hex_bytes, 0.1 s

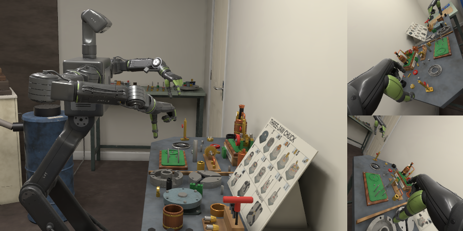R -23 342 1398, 26 91 31, 59 -41 70, 72, tips 15 -12 123, 15 105 124, 6 44 75, -10 40 66, -21 39 60. L 16 310 1997, 26 94 -24, -54 34 77, 43, tips 15 -7 125, 15 -86 125, 6 -43 74, -10 -40 66, -21 -39 60. Base. Camera 546, 1 21 98, 100 -3 0

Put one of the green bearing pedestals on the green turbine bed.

8008008008008008004168008008008008008008008008008008008008008008007DA6F68797C67E7879A318067EE7FA8068187FA800800800800800800800800800800800800
